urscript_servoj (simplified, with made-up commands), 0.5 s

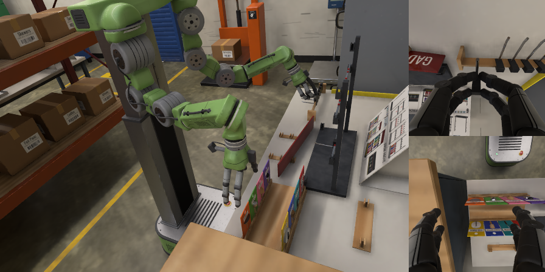R joints 20 -8 83 36 121 146 11, 501 -349 234, 0 0 -100, 0 100 0, 126, tips 18 -74 147, 18 74 147, -18 74 147, -18 -74 147. L joints 36 -4 37 70 46 -92 -99, 554 442 114, 54 0 -84, 0 100 0, 0, tips 19 10 144, 18 -6 144, -18 -16 146, -18 14 146. Torso joints 750. Base. Camera 791 -913 863, -47 68 -56, 87 46 -17
right: servoj([0.3478, -0.1331, 1.4506, 0.6363, 2.1149, 2.5530, 0.1969])
right: rq_move(0)
right: set_thumb([0.018, -0.074, 0.147])
right: set_index([0.018, 0.074, 0.147])
right: set_middle([-0.018, 0.074, 0.147])
right: set_ring([-0.018, -0.074, 0.147])
left: servoj([0.6280, -0.0680, 0.6534, 1.2176, 0.8068, -1.5983, -1.7215])
left: rq_move(255)
left: set_thumb([0.019, 0.010, 0.144])
left: set_index([0.018, -0.006, 0.144])
left: set_middle([-0.018, -0.016, 0.146])
left: set_ring([-0.018, 0.014, 0.146])
set_torso([0.750])
set_base([0.000, 0.000, 0.0000])

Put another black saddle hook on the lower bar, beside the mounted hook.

right: servoj([0.3477, -0.1327, 1.4574, 0.6318, 2.1111, 2.5581, 0.1930])
left: servoj([0.3133, -0.1568, 0.7485, 1.3425, 0.6548, -1.5629, -1.4110])
left: set_thumb([0.019, 0.007, 0.142])
left: set_index([0.018, 0.000, 0.141])
left: set_middle([-0.018, -0.003, 0.141])
left: set_ring([-0.018, 0.000, 0.141])
set_torso([0.748])
set_base([0.000, 0.000, -0.0001])
